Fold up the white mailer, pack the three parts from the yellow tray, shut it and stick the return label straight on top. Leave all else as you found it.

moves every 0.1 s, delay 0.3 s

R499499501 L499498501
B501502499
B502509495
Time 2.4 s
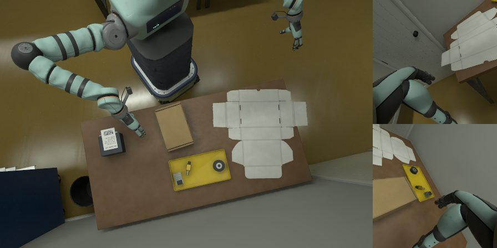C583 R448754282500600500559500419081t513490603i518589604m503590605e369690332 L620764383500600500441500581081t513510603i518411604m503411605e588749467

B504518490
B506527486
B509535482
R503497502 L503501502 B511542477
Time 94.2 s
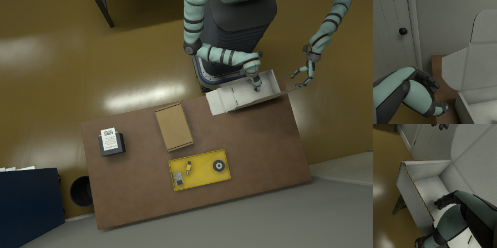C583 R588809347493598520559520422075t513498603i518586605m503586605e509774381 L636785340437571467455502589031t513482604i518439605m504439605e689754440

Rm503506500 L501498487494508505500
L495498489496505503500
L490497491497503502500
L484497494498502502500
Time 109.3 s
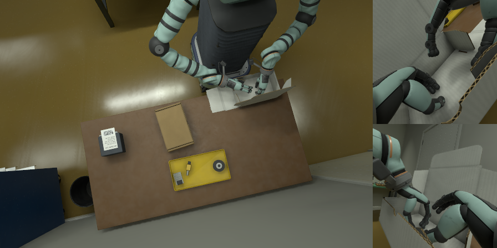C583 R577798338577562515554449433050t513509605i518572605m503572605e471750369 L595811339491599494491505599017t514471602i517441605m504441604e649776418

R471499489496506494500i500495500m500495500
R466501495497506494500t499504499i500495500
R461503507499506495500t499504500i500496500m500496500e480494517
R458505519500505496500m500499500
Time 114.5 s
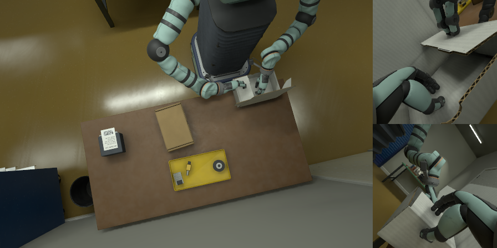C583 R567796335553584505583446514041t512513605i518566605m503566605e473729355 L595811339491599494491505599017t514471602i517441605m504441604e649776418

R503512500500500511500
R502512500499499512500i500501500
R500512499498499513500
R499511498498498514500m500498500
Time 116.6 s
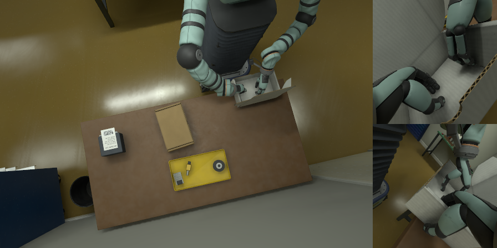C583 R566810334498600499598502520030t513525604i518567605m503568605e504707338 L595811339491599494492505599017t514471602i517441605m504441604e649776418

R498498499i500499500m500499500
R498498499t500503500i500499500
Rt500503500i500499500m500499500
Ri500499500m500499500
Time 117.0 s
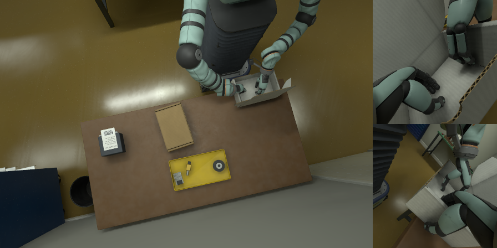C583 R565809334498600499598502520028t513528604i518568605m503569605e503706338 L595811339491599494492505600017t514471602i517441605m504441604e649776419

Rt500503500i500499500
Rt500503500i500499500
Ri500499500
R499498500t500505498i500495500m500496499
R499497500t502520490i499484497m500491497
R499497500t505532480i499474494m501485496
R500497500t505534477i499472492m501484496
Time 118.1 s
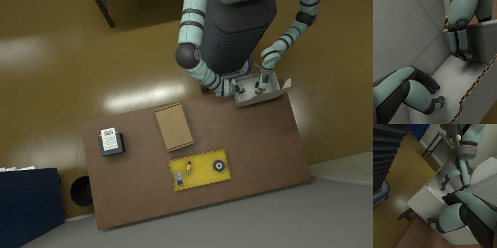C583 R564809333498600499598502520013t513537602i517562605m504563604e502706339 L595811339491599494491505600017t514471602i517441605m504441604e649776419

Rt505531479
R503495501t505531478i500482493m500494498
R503494501
hold
hold
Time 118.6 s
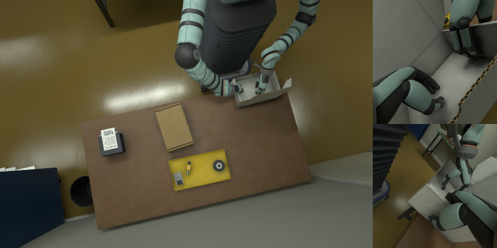C583 R563809333498600499598502520003t514541602i518556604m504557604e502706339 L596811339491599494491505600017t513471602i517441605m504442604e649776419

R503494501
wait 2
R504497500t504528481i499483494
R504500500t503524485i499486495m500496499
R503502501t502522487i499489496m500497499
R503505501t502519489i499490497m499498500
R503507500t502518490i500492497m499499500
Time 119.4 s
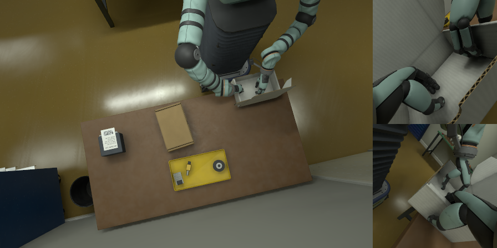C583 R563809333498600499598502520003t514541602i518556604m504557604e502706339 L596811339491599494491505600017t513471602i517441605m504442604e649776419

R503508500m500498500
Rt502517492i500492498
Rt502516492i499493498m500498499
hold
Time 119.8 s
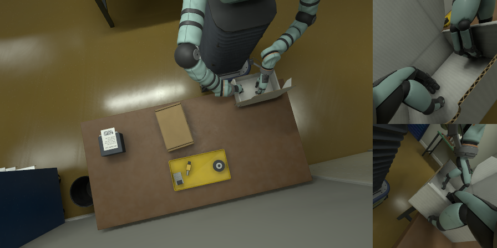C583 R563810333499600499598501520003t514541602i517556604m503557604e502707339 L596811339491599494491505599017t513471602i517441605m504441604e649776418

Rt501516492
R503506501t501512495i500495499m500499500
R505504501t500504498i500498500
R507501501t500499500i500501500m500501500
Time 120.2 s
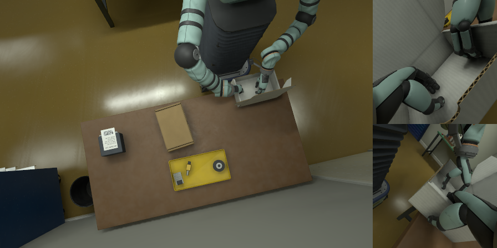C583 R563810333499600499598501520003t514541602i517556603m503557603e502707339 L596811339491599494491505599017t513471602i517441605m504441604e649776418

R507497501500500500500i500502500m500502500
R505492501500500498500t500501499i500503500m500503500
R503484501501500497500t500502498i500504500m500503500
R502477502501500496500t500498499i500506501m500505501
R501472502501500495500t500489499
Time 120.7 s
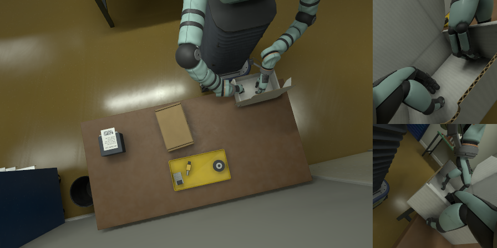C583 R565810333499600499598501520010t514534604i517556604m503558603e503707338 L596811339491599494491505600017t513471602i517441605m504441604e649776418

R500471502501500495500t500488499m500502501
R500473502501500496500t499483500i500507501m500506501
R500475501501500497500t499484501i500512501m500511501
R499477500501500498500t500485501i500513501m500513501
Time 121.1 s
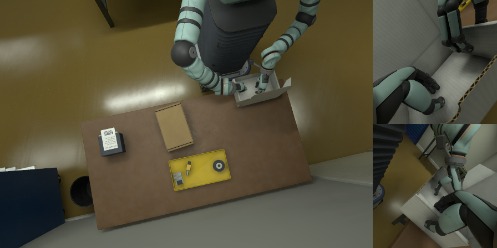C583 R565801334505600500598495520021t513529604i517562604m503563604e498702339 L596811339491599494491505600017t513471602i517441605m504442604e649776418

R498480499501500498500i500508500m500508500
R497484499502502495500t500495500i500502500m500502500
R496487498504504492500i500498500m500498500
R494489497505506489500
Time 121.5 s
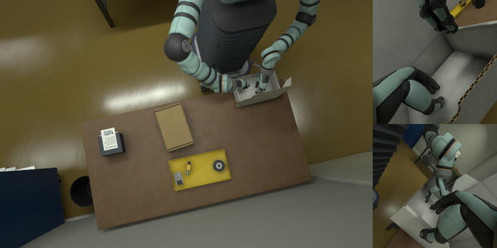C583 R565790334510600501598490520049t512511604i517573606m503572605e493695341 L596811339491599494491505600017t513471602i517441605m504442604e649776418

R494491496506507486500
R494493495507507485500
R494493494506508485500
R496492494506508485500
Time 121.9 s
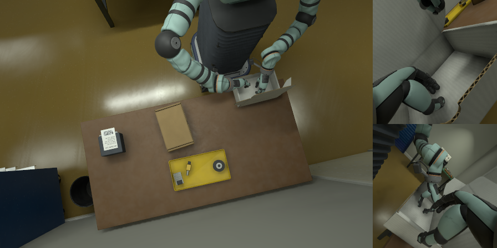C583 R564784333521598505597478513055t513506604i517574606m503574606e483697345 L596811339491599494492505600017t513471602i517441605m504442604e649776418

R497490494507508485500
R499486493507508485500
R501482493506508486500
R503475493506508486500
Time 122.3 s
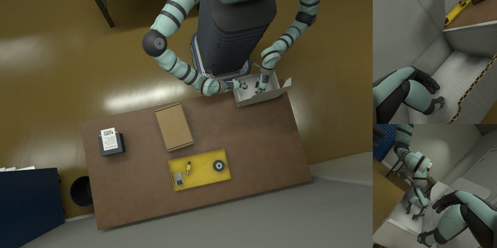C583 R562780331543590510590456499055t513506604i517573606m503573606e471708351 L596811339491599494491505600017t513471602i517441605m504442604e649776419

R505468493506507486500
R506465491506507486500
R507466489506507487500
R507472487505506489500
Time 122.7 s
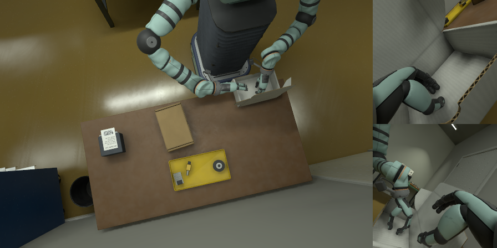C583 R562772328563577512578439484055t513506604i517573606m503573606e465714356 L596811339491599494491505600017t513471602i517441605m504442604e649776418

R507477484503505491500
R507482480502504493500
R507486477502502495500
R506490479502502496500
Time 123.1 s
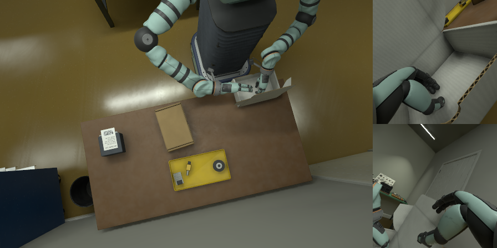C583 R565757323577562511563428471055t513506604i517573606m503573606e463716359 L596811339491599494491505600017t513471602i517441605m504442604e649776418

R505494484
R503497491500501499500
hold
hold
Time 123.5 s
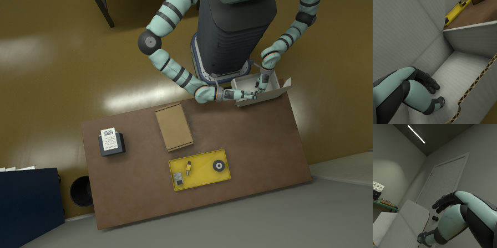C583 R568751314583555510555424466055t513506604i517573606m503573606e467717356 L596811339491599494491505600017t513471602i517441605m504442604e649776418

hold
hold
R514507504
R526514508e515514492
R525513508
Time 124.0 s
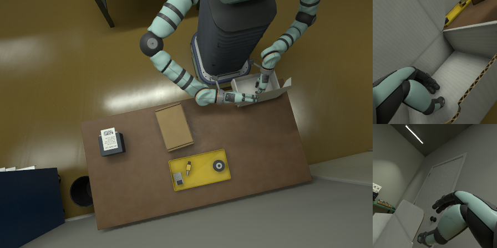C583 R569750311583554509554423466055t513506604i517573606m503573606e468717355 L596811339491599494491505600017t513471602i517441605m504442604e649776418

R517509507499499500500
R507505505494496500500
R501501504488492500500
R499499503486490500500
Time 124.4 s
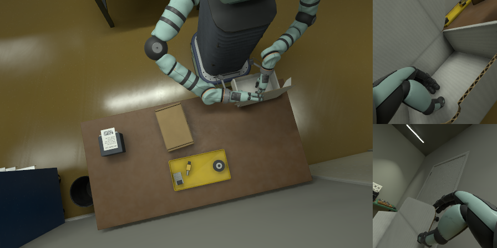C583 R576755314583554509554423466055t513506604i517573606m503573606e472722353 L596811339491599494491505600017t513471602i517441605m504442604e649776418

R498499503485490500500
R498500504485490500500
R498500504485490500500i501499500
R498500504484490500500
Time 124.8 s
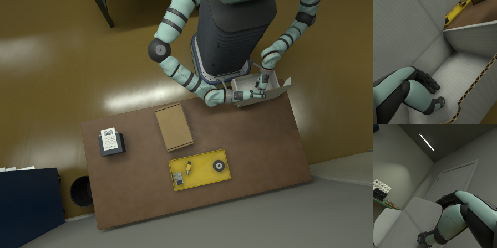C583 R578756315583555509556419483055t513506604i517573606m503573606e475722351 L596811339491599494491505600017t513471602i517441605m504442604e649776418

R498500504484489500500
R497501505484489500500t495499500i501497500
R497502505484490500500t493499500
R497502505484490500500t491498500i502496500
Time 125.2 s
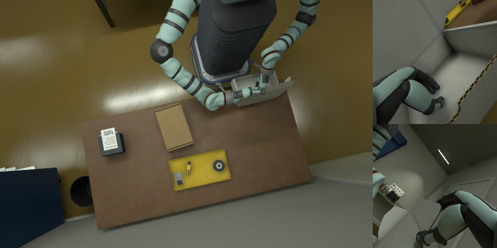C583 R577757317582557509556418511055t516506605i517575605m503573606e478721349 L596811339491599494491505600017t513471602i517441605m504442604e649776418

R498503505484490500500t492499500m500498500
R498505505483490501500t494503500i502497501
R498507505483489501500t495510499i501492500m500496499
R499509505484489501500t496516498i501486500m500494499
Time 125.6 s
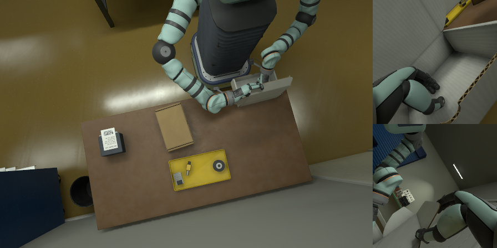C583 R576757320581559508552424538053t519509605i516576605m503573606e480720348 L596811339491599494492505600017t513471602i517441605m504441604e649776418

R500510504485490501500t496518496i501482499m500493498
R501512503487492502500t498524492i501476497m500489498
R502515503490494502500t497511497i502481498m500493499
R503517501494496503500t496500500i502488499m500498500
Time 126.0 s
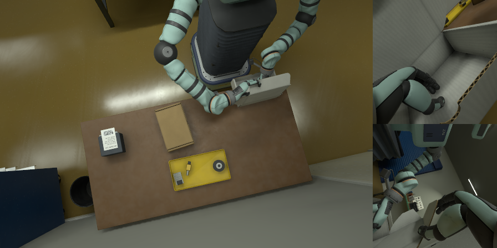C583 R575760322579561505545436562042t518517604i516576605m503569605e482719347 L596811339491599494491505600017t513471602i517441605m504441604e649776418

R503519499498499503500t497498502i501491499m500498501
R502518498500501503500t498492503i501496500m500501501
R501515499501502503500t498483503i501503500m500506501
R500508500500501502500t498478503i501509501m500509501
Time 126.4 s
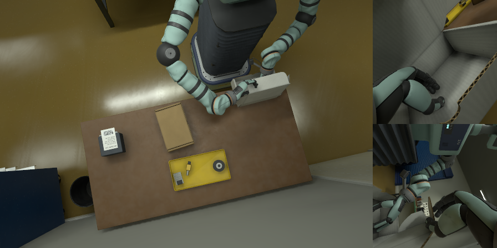C583 R575766323577563504540447575016t516533600i516564605m503560603e485720346 L596811339491599494491505600017t513471602i517441605m504441604e649776418

R500500501499499501500t499480502i501509501m500507501
R500491503498498500500t499484500i501507500m501506500
R499484505496497499500t499488499i501504500
R495481505496497499500i501503500m500501500
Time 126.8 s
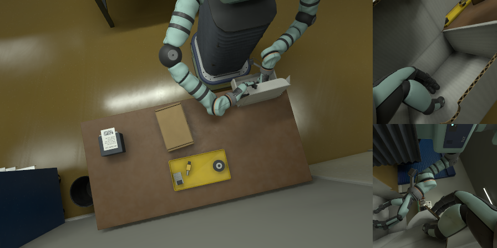C583 R575771323576566503543448574035t513519604i517566605m503567605e486722346 L596811339491599494491505600017t513471602i517441605m504441604e649776418

R490480503498498499500i501501500m500499500
R482482501499499499500t499506500i501496500e486485504
R475484499t500512500i500493500m500498500
R473487497t500513500i500493500m500498500
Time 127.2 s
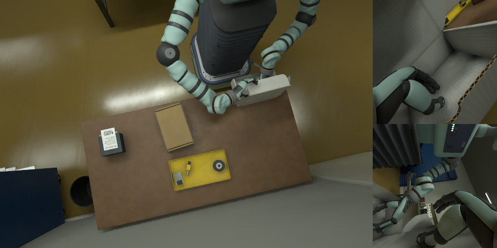C583 R574766325576565503539451578057t513503604i517574605m504573605e483718346 L596811339491599494491505600017t513471602i517441605m504442604e649776418

R475490496502499499500t500501500i499500500m500499500
R481497496504498499500i500503500m500501500
R487504495505497499500i500503500m500501500
R492510494505497498500t500497500
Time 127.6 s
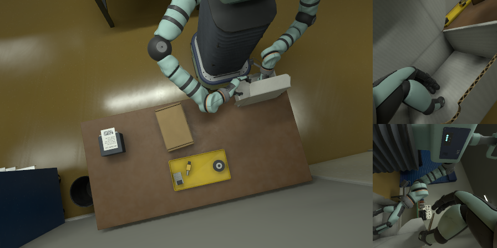C583 R564759324577564502538451579046t513511604i518569605m504571605e476712349 L596811339491599494491505600017t513471602i517441605m504442604e649776418

R496513492506497498500
R498514491506497498500
R500515489506497498500
R502514487505498499500
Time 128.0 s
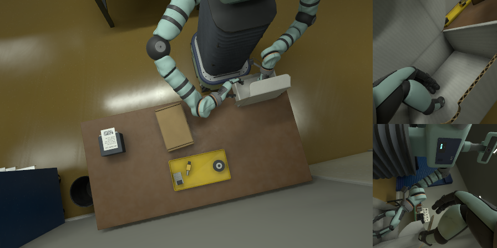C583 R557760322578562509534445576050t512508604i518571605m504571605e476714349 L596811339491599494491505600017t513471602i517441605m504442604e649776418

R503512485504499499500
R505510485503498499500
R506508486503498499500
R508504492501498500500
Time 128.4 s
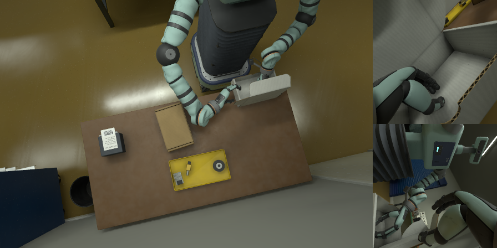C583 R556767318579558518529438572051t512508604i518571605m504571605e485722346 L596811339491599494491505600017t513471602i517441605m504442604e649776418

R511501500500497500500
R512500507499497499500
R512501513498498500500
R506501521497501501500
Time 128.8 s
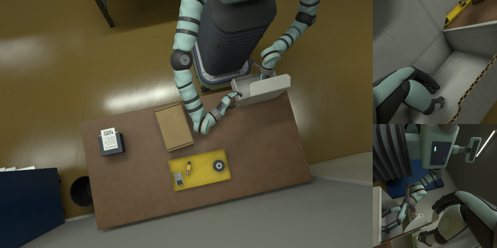C583 R559770312579556523526434571051t512508604i518571605m504571605e497727343 L596811339491599494491505600017t513471602i517441605m504442604e649776419

R500501527497504501500
R501500529497505500500
R506500527497506500500e473493510
R513500523498507501500t501504501
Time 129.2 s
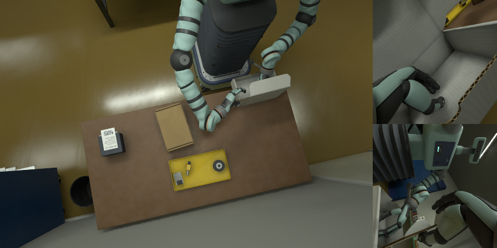C583 R563771318579557524524436573051t512507604i518571605m504571605e494726344 L596811339491599494492505600017t513471602i517441605m504442604e649776419

R520499519498508501500t502506501
R526499512498507500500t502508501
R529499505498506499500t502510500
R527499501498506499500t501510500
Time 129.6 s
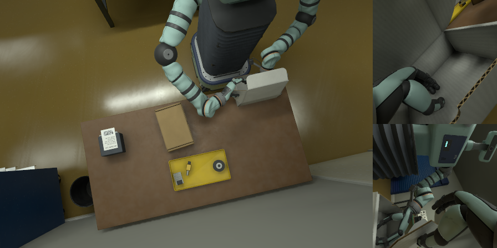C583 R565772328580559513532440573056t511502604i518571605m504571605e481723348 L595811339491599495492505600018t512472602i517442605m504442604e649776419

R522499500498506500500t500510500
R510499500500504500500
R496498500502502500500
R485498499504501501500t498503500
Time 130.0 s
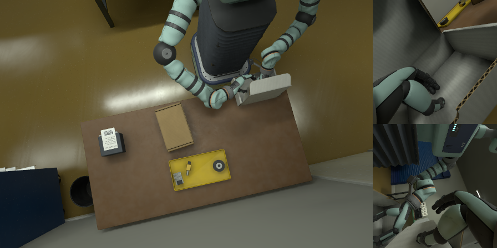C583 R576771331581559502540443572052t514506604i518571605m504571605e481725349 L595811339491599495492504600018t512473602i517442605m504442604e649776418

R478498498505501502500t498501500
R477498497505501502500t497499500
R479499497504500501500t498498500
R485500497503500501500t498497500
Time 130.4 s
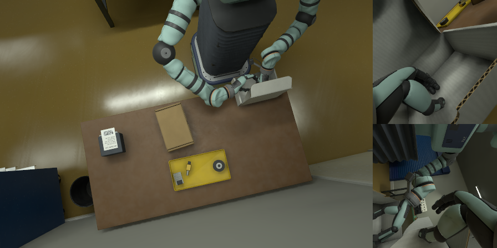C583 R575771331580560500544441568046t514512605i518571605m504571605e479724350 L595811339491599495492504600018t513473602i517441605m504442604e649776418

R490500498t500497500
R495499499t501497500
hold
hold
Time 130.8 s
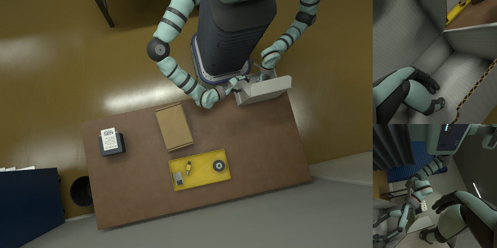C583 R566771330579562503546438564047t512511605i518571605m504571605e474722352 L595811339491599495492504600018t513473602i517442605m504442604e649776418

Rt500499500
hold
hold
R495504509502503504500t500505500i500494500m500495500
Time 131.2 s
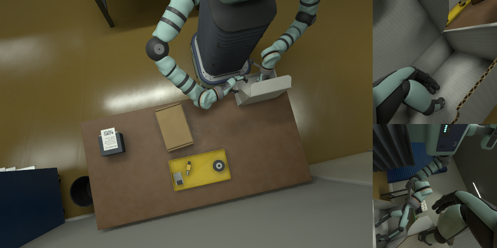C583 R564771330579562503546438564050t513508605i518571605m504571605e473722352 L595811339491599495492504600018t513473602i517441605m504442604e649776418

R490509518504505509500t500511500i500489500m500489500
R490510520505506511500t500511500i500488500m500488500
R493510516506507512500t500504500i500496500m500495500
R498511509506507512500t500505499i500497500m500499500
R502511504506507513500t500501500i500498500m500498500 Lt500508502
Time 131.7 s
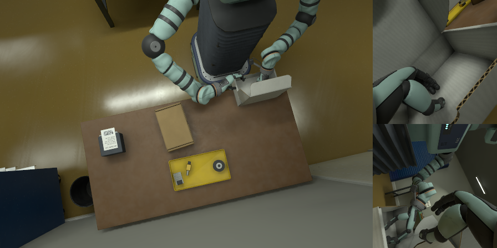C583 R561774335573568502555440559038t513514605i518564605m504565605e469720355 L595811339491599495492504600018t513473602i517441605m504442604e649776418

R506511502507508514500t500504500i500496500m500496500 Li500499500
R509510501507508514500t500503500m500498500 Lt500510502i500497500m500496501
R512511501507508515500t501511498i500493499m500496499 L502504502t500511502i500496500
R512512500507509515500t500502500i500499500m500499500 L502498501t500512503m499495502
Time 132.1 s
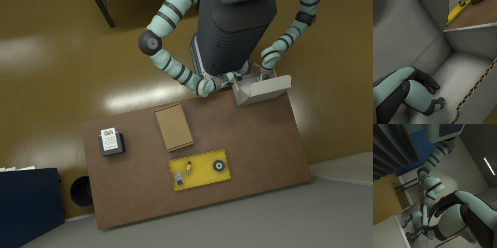C583 R560780338557582501574449544027t513519605i518558605m504559605e468716355 L595811339491599495492505600018t513473602i517442605m504442604e649776418

R510512500507509515500t500499500i500501500 L501494500t500514502i500497500m499495502
R508514502506508514500 L501491500499501499500t499512502
R504521502504505509500 L502492500496502498500t500505500m500499500
R501528502 L504496499495503497500t500499500e509496497
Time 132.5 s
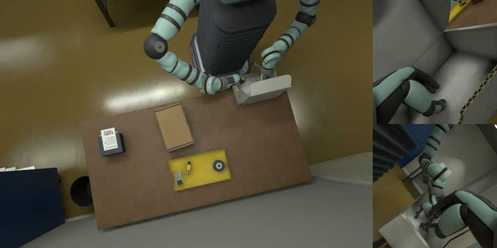C583 R564786338540592504587461530018t513525604i518554605m504557605e473712351 L596811339491600495491504600028t513479604i517438605m504439605e649776418

R500527501 L506498498495503496500e511496496
R500522500t500502500i500498500m500497500 L508498496495503496500t500497500
R501512501t500504500i500495500m500495500 L510498495495503496500i500501500
R500503501t500504500 L511499495495503496500
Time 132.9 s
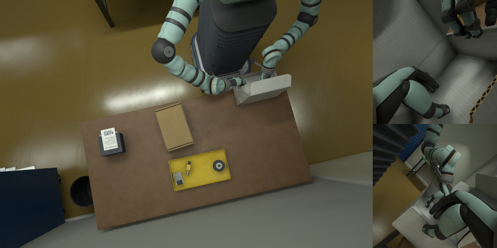C583 R565797339530595507592469523023t513522604i518557605m504557605e479713347 L597809338495599490495509599036t513486605i517437605m503437605e650775418

Rt500504500i500495500m500495500 L507499498
Rt500504500i500495500m500495500
Ri500495500m500495500 L500499501499500500500
Rt500504500i500495500m500495500
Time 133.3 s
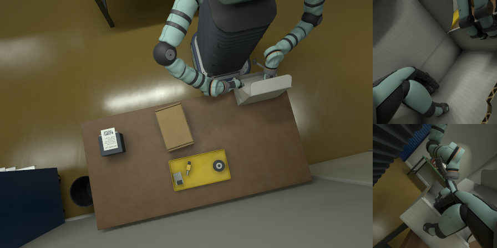C583 R565802338530595507592469523015t513525604i518553605m504553605e481719347 L601809335500599483500517599034t513484605i517438605m503437605e655774417

Rt500504500i500495500m500495500
Rt499500500i500498500m500499500
Rt500506498i500496498m500498498
Rt501513495i499492496m500497497
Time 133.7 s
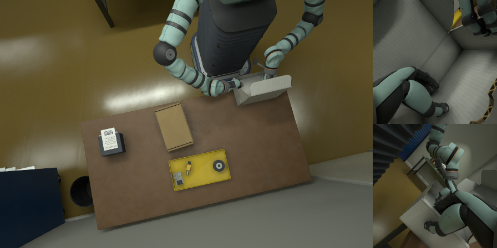C583 R565802338530595507592469523007t513528605i518548606m504548606e481719347 L601809335500598482500518598033t513484605i517438605m503437605e656773418

Rt502517494i499490496m500495497
Rt502515494
Ri499490496m500494498 L501499502
hold
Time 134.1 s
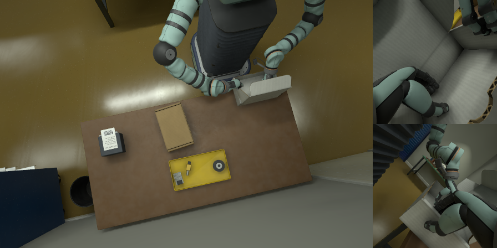C583 R565802338530595507592469523005t513529604i518547605m504547605e481719347 L601809335500598483500517598033t513484605i517438605m503437605e656773418

hold
Ri500490496
R499499500 L499498499
R496498498 L496498495
R493498494 L493499492
